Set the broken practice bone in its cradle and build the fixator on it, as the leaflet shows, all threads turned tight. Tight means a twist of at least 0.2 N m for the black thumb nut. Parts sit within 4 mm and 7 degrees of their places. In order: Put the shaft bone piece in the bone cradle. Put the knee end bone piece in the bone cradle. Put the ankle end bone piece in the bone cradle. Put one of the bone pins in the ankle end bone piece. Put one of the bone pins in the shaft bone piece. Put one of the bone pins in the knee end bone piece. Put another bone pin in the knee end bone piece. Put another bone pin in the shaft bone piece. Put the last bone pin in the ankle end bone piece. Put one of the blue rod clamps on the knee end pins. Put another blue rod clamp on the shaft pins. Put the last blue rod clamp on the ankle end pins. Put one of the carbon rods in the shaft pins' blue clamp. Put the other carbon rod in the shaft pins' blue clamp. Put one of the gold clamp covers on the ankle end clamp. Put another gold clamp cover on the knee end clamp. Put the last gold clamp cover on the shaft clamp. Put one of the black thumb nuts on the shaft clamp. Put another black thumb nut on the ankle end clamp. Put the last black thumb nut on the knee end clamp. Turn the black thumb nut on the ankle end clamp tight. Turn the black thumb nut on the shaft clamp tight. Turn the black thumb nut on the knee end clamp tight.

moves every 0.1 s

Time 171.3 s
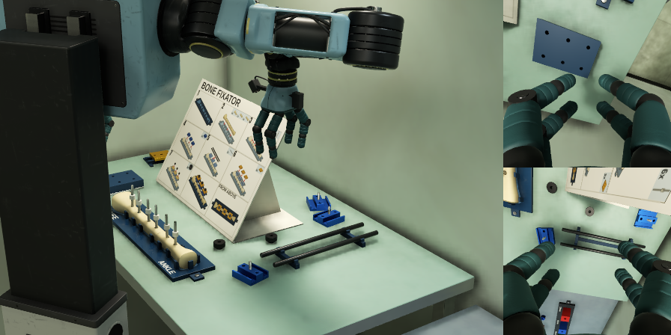C522 R518641628499600501571500570069t519457631i519542632m481542631r481457631e552574560 L401670708500600500436500423025t519520631i519480631m481481631r481520631e341575682

R509430522500508501500
R511431525500509501500
R513433529501510501500
R515439533501512501500
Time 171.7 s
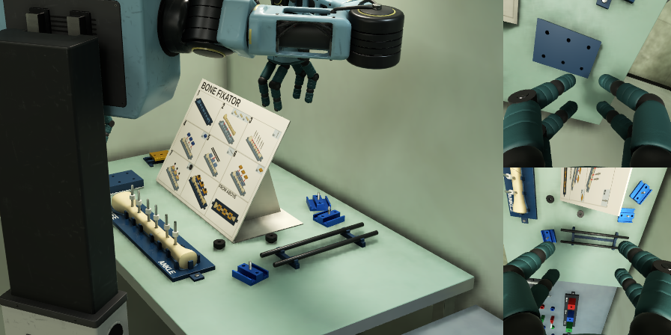C522 R522619636498600502578500563069t519457631i519542632m481542631r481457631e554574566 L401670709500600500436500423025t519520631i519480631m481481631r481520631e341575682

R519455543502516501500e504505546
R522476551502518501500
R523506553502519501500
R521531549502518500500
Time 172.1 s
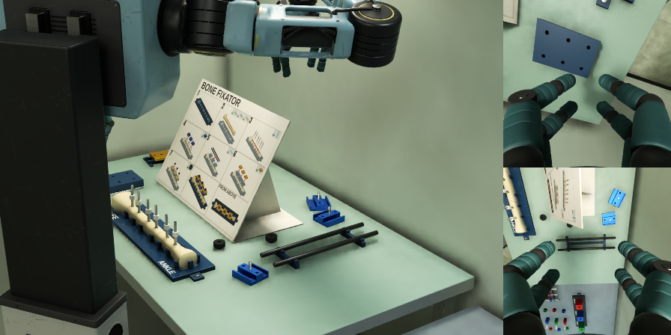C522 R529608652497600504588501547069t519457631i519542632m481543631r481457631e555576581 L401670709500600500436500423025t519520631i519480631m481481631r481520631e341575682

R518550542503515500500
R515560535503513500500
R513565529503511500500
R512568525502510499500
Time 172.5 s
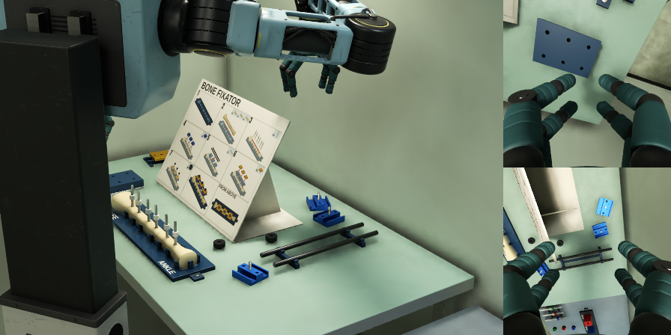C522 R535626665496600506595501533069t519457631i519542632m481543631r481457631e553583588 L401670709500600500436500423025t519520631i519480631m481481631r481520631e341575681

R511570523502509499500
R510571522502508499500
R509571520503507499500
R508572518502507499500
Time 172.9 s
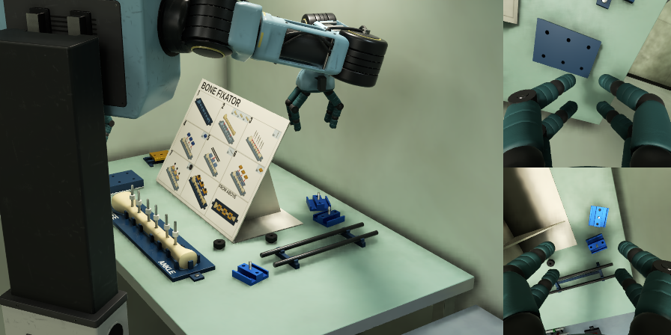C522 R539649673497600507597501523069t519457631i519542632m481543631r481457631e550591593 L401670709500600500436500423025t519520631i519480631m481481631r481520631e341575681

R508572517502507499500
R507572516502507499500
R507570515502506499500
R506567513502505499500
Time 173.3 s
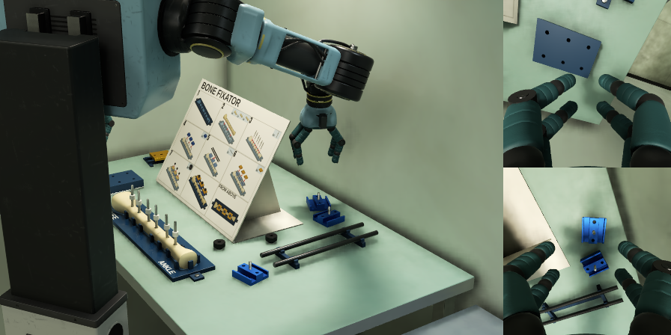C522 R541673679498600509599501516069t519457631i519542632m481543631r481457631e545599600 L401670709500600500436500423025t519520631i519480631m481481631r481520631e341575681

R505558510502504499500
R504546508502503499500
R502529504
hold
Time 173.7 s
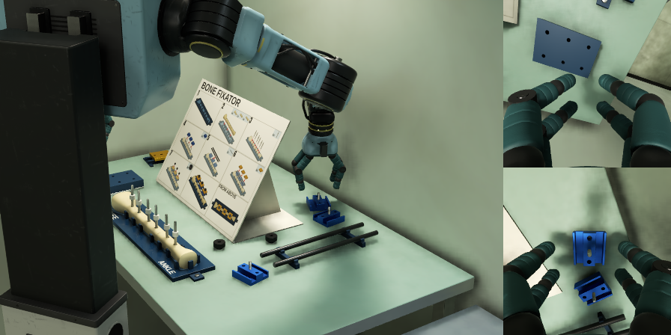C522 R543690683498600510599500512069t519457631i519542632m481543631r481457631e538606606 L401670709500600500436500423025t519520631i519480631m481481631r481520631e341575681

hold
hold
hold
R501503498500501500500
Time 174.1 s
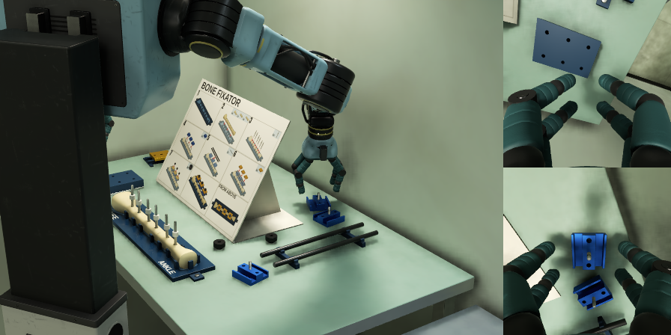C522 R543691683499599510599500512069t519457631i519542632m481543631r481457631e538606606 L401670709501600500436500423025t519520631i519480631m481481631r481520631e341575681

R501506497
R502508497
R501509497500501500500
R501512498
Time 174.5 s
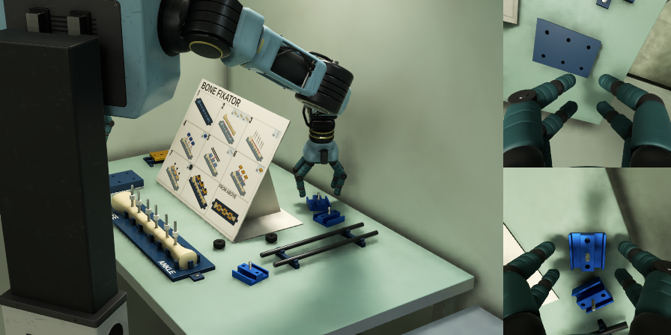C522 R544693683499599510599500511069t519457631i519542632m481543631r481457631e537607607 L401670709501600500436500423025t519520631i519480631m481481631r481520631e341575681

R500517498
R500518499
R499517498
R499513499
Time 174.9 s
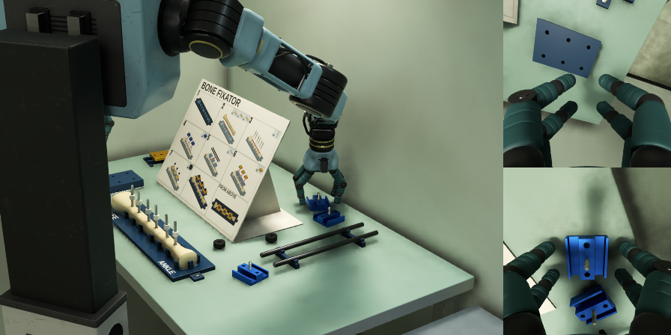C522 R544699682499599510600500510069t519457631i519542632m481543631r481457631e534609609 L401670709501600500436500423025t519520631i519480631m481481631r481520631e341575681

R499509498
R500505499
hold
hold
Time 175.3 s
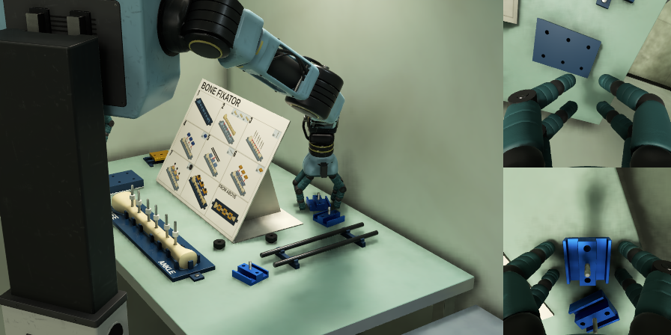C522 R544701682499599510599500510069t519457631i519542632m481542631r481457631e533610610 L401670709501600500436500423025t519520631i519480631m481481631r481520631e341575681

Rm500501500
hold
hold
Rt500512500i500489500m500489500r500512500
Rm500488500
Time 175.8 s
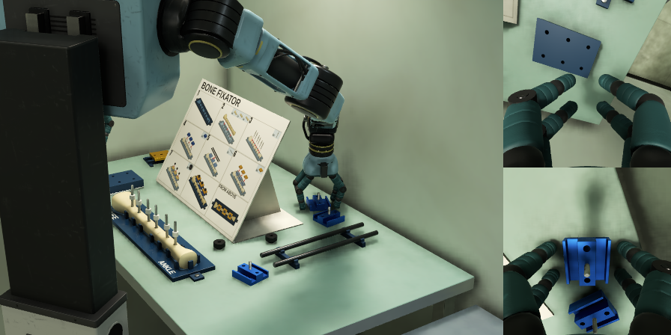C522 R544701682499600510600500510060t519462631i519538632m481540631r481460631e533610610 L401670709501600500436500423025t519520631i519480631m481481631r481520631e341575681

Ri500490500r500512500
Ri500494499m500493499r500507499
Rt500511498i500482496m500482497r500518497
Rt500520495i500470491m500471492r500528492
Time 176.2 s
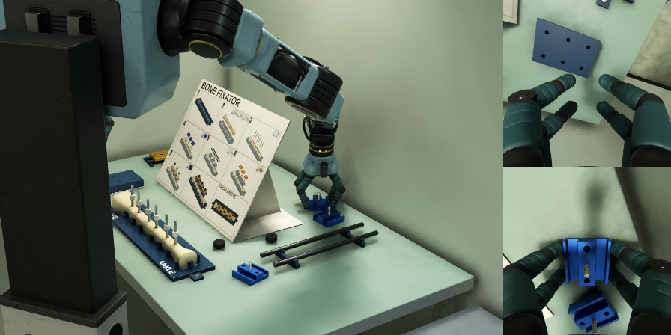C522 R544701682499600510600500510047t519468631i519532631m481532631r481468631e533610610 L401670709501600500436500423025t519520631i519480631m481481631r481520631e341575681

R499496498t500520494i500470490m500471491r500528492
R499488498t500516496i500476493m500477494r500522494
R500475498t500512497i500480495m500481495r500517496
R500461499t500510498i500483496m500485496r500514497
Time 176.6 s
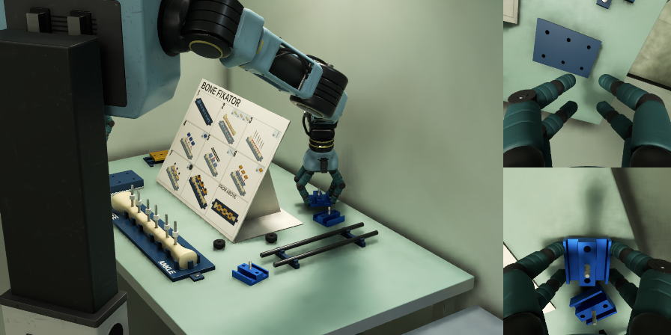C522 R544697682499599510599500510046t519469631i519531631m481531631r481469631e535609608 L401670709500600500436500423025t519520631i519480631m481481631r481520631e341575681

R500449499t500508498i500486497m500487497r500512498
R499441499t500508499i500487497m500488498r500511498
R500436499
R500433499t500509499i500486497m500487498r500512498
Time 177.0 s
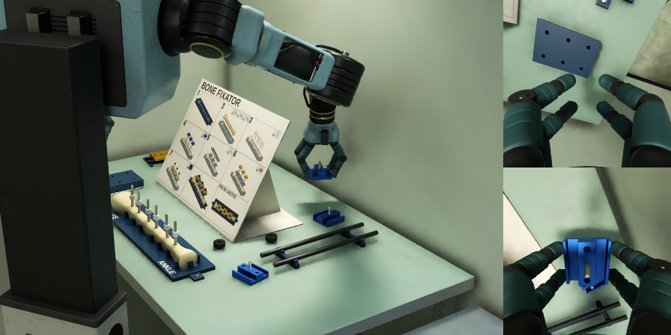C522 R544678682499599511599500510047t519469631i519532631m481532631r481468631e542602603 L401670709500600500436500423025t519520631i519480631m481481631r481520631e341575681

R500432499i500485497
R499432499
R499432499500500501500
R499432499
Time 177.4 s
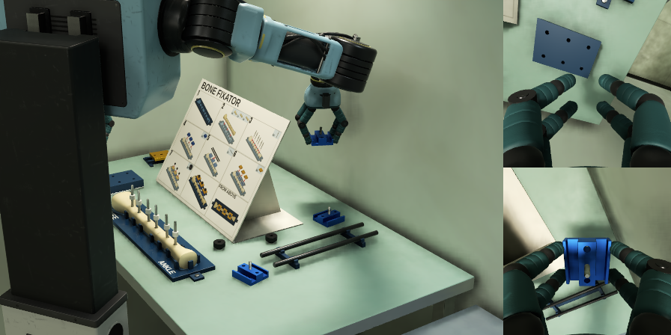C522 R544656682499599511600500510047t519469631i519532631m481532631r481468631e547594600 L401670709500600500436500423025t519520631i519480631m481481631r481520631e341575681

R497432498
R491431497500499500500i500486497r500511498
R481434494500498500500
R469438490499496500500
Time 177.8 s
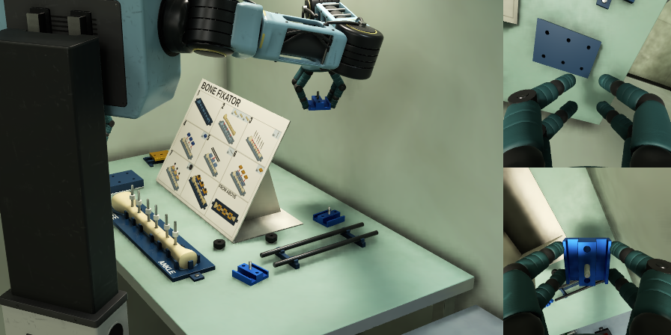C522 R540634681499599511599500511047t519469631i519532631m481532631r481468631e550587599 L401670709500600500436500423025t519520631i519480631m481481631r481520631e341575681

R458445486499495500500
R449452483499494500500
R443462481499493501500
R438472479500492501500
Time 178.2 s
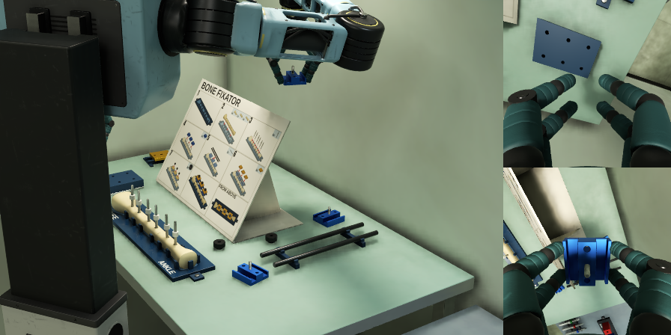C522 R524619676499599511598499518047t519469631i519532631m481532631r481468631e550583600 L401670709500600500436500423025t519520631i519480631m481481631r481520631e341575681

R435484478499491501500
R433495478499491501500i500487497m500488497
R432505478499491501500
R433514478500492501500
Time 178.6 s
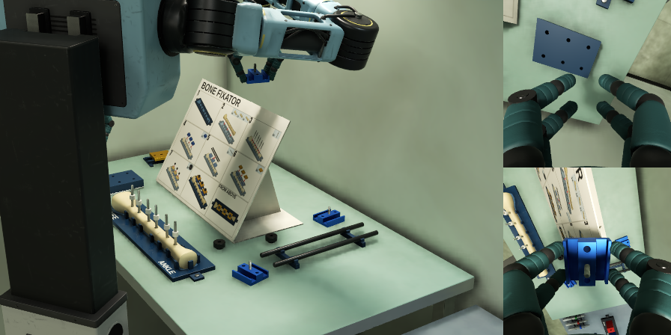C522 R502617669498599510596500528047t519469631i519532631m481532631r481468631e548584605 L401670709500600500436500423025t519520631i519480631m481481631r481520631e341575681

R435522478500492501500
R437528479500492501500
R440533480500492501500
R443537481500493501500
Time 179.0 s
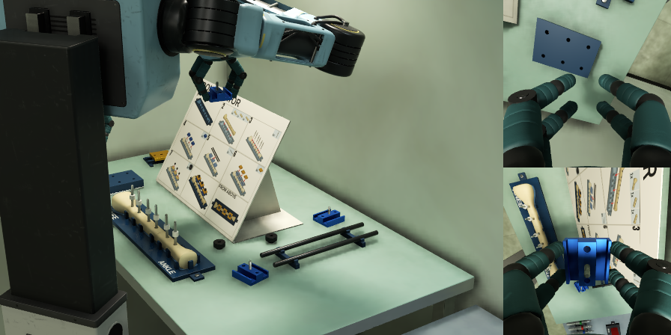C522 R481627663497599510593499536047t519469631i519532631m481532631r481468631e543589612 L401670709500600500436500423025t519520631i519480631m481481631r481520631e341575681

R445542481500493501500
R448545482500493501500
R450547482500493501500
R452549483500494500500
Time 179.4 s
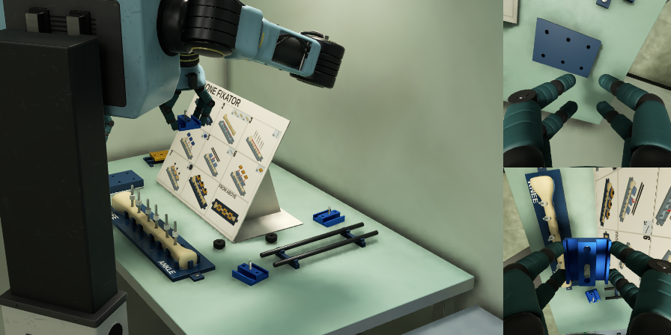C522 R463642658496599509590500543047t519469631i519532631m481532631r481468631e535598619 L401670709500600500436500423025t519520631i519480631m481481631r481520631e341575681

R454551483500494500500
R456553484500494501500
R459554485500495501500
R462553486500495501500
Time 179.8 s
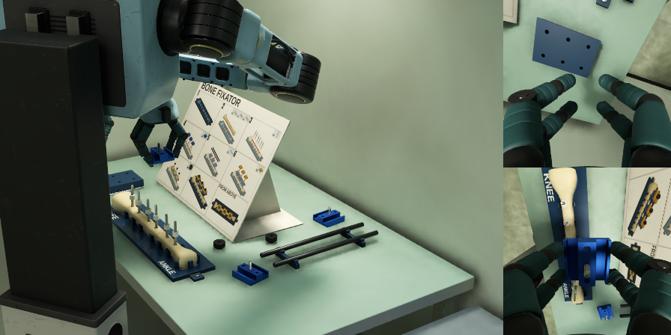C522 R449660653495600508587500549047t519469631i519532631m481532631r481468631e525607623 L401670709501600500436500423025t519520631i519480631m481481631r481520631e341575682

R467549488501496501500
R472541489501496501500
R481529492
R490516495
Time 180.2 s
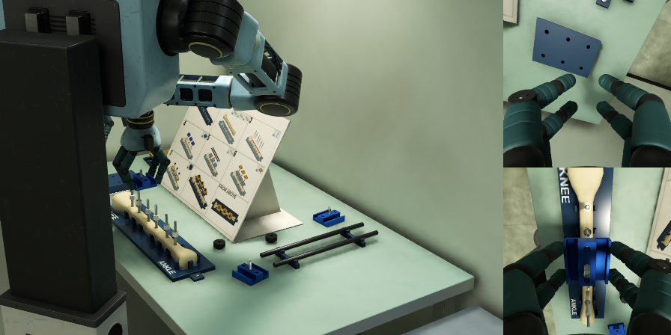C522 R439673650495599509585500553047t519469631i519532631m481532631r481468631e516613624 L400670709501600500436500423025t519520631i519480631m481481631r481520631e341575682

hold
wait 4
R501499499
hold
R502499499
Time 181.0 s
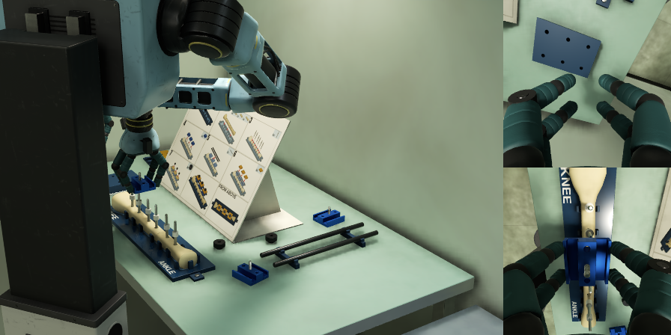C522 R439674650494599509585500553047t519469631i519532631m481532631r481468631e515614623 L401670709501600500436500423025t519520631i519480631m481481631r481520631e341575682

hold
hold
hold
R498501504501500500500
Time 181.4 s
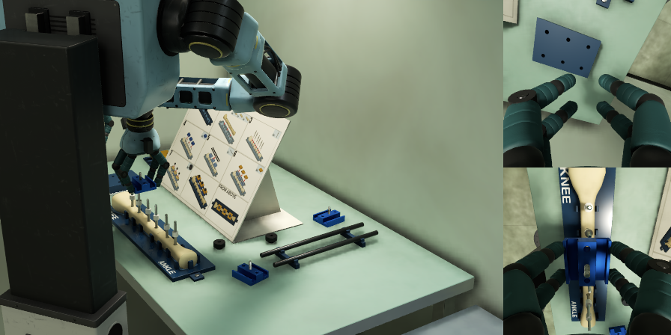C522 R439674650494599509585500553047t519469631i519532631m481532631r481468631e516614623 L401670709501600500436500423025t519520631i519480631m481481631r481520631e341575682

R495502510503499501500
R492503515504499502500
R492503516505499503500
R492503516505499503500
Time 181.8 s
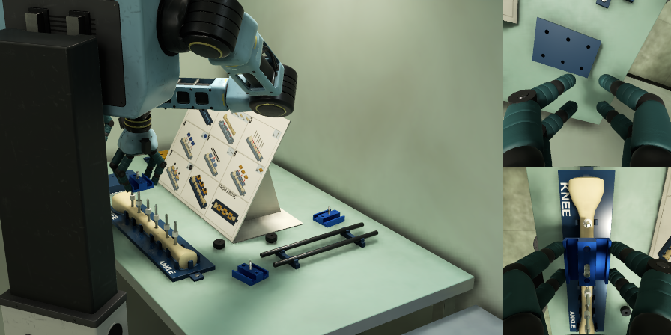C522 R437676655492599513585500553047t519469631i519532631m481532631r481468631e514614624 L401670709501600500436500423025t519520631i519480631m481481631r481520631e341575682

R493503514504499503500
R494503511503500502500
R496503507503500501500
R498503504503500501500
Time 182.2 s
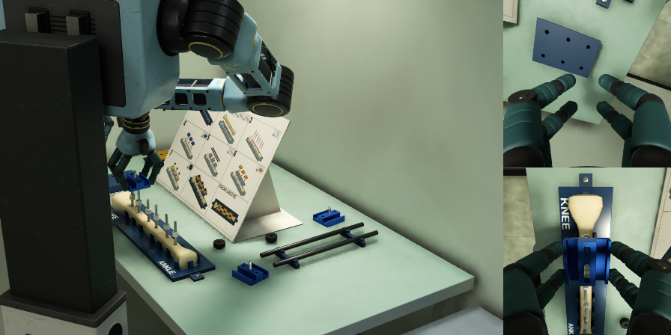C522 R435677659490598516584500554047t519469631i519532631m481532631r481468631e512614625 L401670709501600500436500423025t519520631i519480631m481481631r481520631e341575682

R499503501503500502500
R501503499
R501503498
R501503498
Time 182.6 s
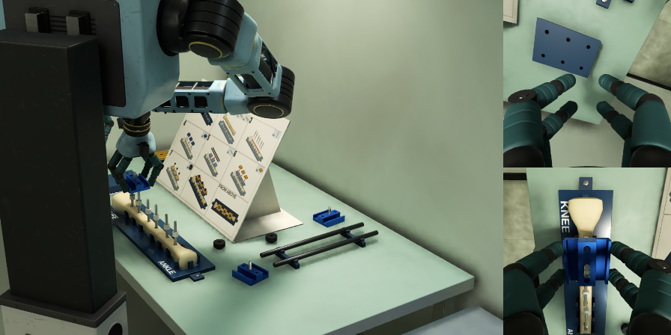C522 R434678660488598518584500554047t519469631i519532631m481532631r481468631e513615624 L401670709501600500436500423025t519520631i519480631m481481631r481520631e341575682

R501503498
R502502497
R502501496
R502501497498500499500
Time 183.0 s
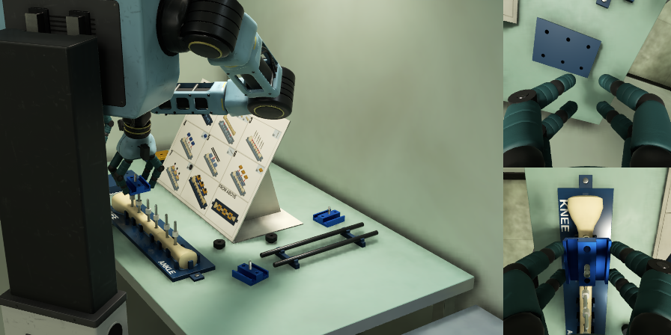C522 R435679659488598518584500554047t519469631i519532631m481532631r481468631e513615624 L401670709501600500436500423025t519520631i519480631m481481631r481520631e341575682

R501501498496500497500
R499501500493500495500
R498501501491500494500
hold
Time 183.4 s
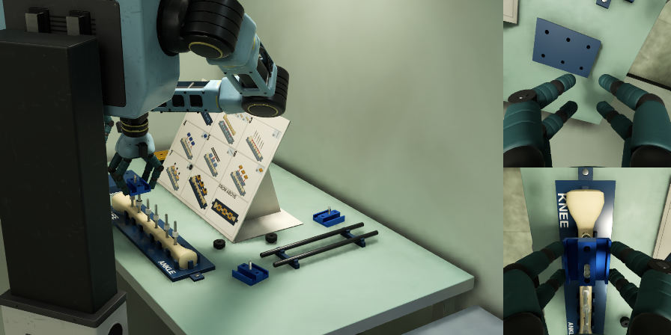C522 R435680659494599510584500554047t519469631i519532631m481532631r481468631e510615626 L401670709501600500436500423025t519520631i519480631m481481631r481520631e341575682

R500500500496500498500
R501499499
hold
hold
